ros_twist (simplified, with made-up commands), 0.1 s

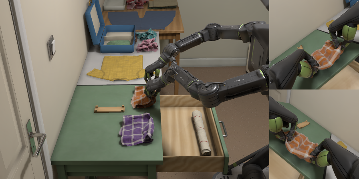R 591 -246 833, 9 17 -98, 98 17 12, 1, tips 14 36 126, 23 50 125, 6 52 126, -10 42 56, -22 42 51. L 586 -118 831, 9 -17 -98, -98 16 -12, 0, tips 13 -39 124, 24 -51 126, 6 -53 123, -10 -43 56, -22 -42 51. Base. Camera 587 1552 1828, 5 -87 -50, -100 -4 -3

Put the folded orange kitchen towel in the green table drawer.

right_twist: {linear: {x: -0.124, y: 0.107, z: 0.037}, angular: {x: 0.00, y: 0.00, z: 0.00}}
right_gripper: {position: 0.000}
right_thumb: {thumb_x: 0.000, thumb_y: 0.000, thumb_z: 0.000}
right_index: {index_x: 0.000, index_y: 0.000, index_z: 0.000}
right_middle: {middle_x: 0.000, middle_y: 0.000, middle_z: 0.000}
right_ring: {ring_x: 0.000, ring_y: 0.000, ring_z: 0.000}
right_little: {little_x: 0.000, little_y: 0.000, little_z: 0.000}
left_twist: {linear: {x: -0.120, y: 0.104, z: 0.031}, angular: {x: 0.00, y: 0.00, z: 0.00}}
left_gripper: {position: 0.000}
left_thumb: {thumb_x: 0.000, thumb_y: 0.000, thumb_z: 0.000}
left_index: {index_x: 0.000, index_y: 0.000, index_z: 0.000}
left_middle: {middle_x: 0.000, middle_y: 0.000, middle_z: 0.000}
left_ring: {ring_x: 0.000, ring_y: 0.000, ring_z: 0.000}
left_little: {little_x: 0.000, little_y: 0.000, little_z: 0.000}
cmd_vel: {linear: {x: 0.000, y: 0.000}, angular: {z: 0.00}}
